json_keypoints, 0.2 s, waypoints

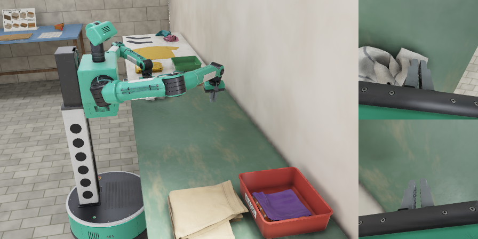R 684 -123 163, 0 25 -97, -100 -1 0, 9. L 333 326 56, 0 0 -100, -100 -4 0, 4. Base. Camera 222 -1931 968, 13 89 -45, 99 -16 -3
{"right": {"points": [684.8, -152.9, 279.1, 699.0, -122.5, 163.0, 669.9, -122.9, 163.0]}, "left": {"points": [333.6, 326.5, 175.6, 321.4, 325.6, 55.7, 345.3, 326.5, 55.6]}, "base": [0.0, 0.0, 0.000]}

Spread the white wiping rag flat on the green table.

{"right": {"points": [684.8, -152.9, 279.2, 699.3, -122.4, 163.1, 669.7, -122.8, 163.1]}, "left": {"points": [332.9, 332.5, 173.3, 310.0, 323.8, 53.6, 356.0, 324.4, 53.6]}, "base": [-0.1, 0.5, 0.000]}
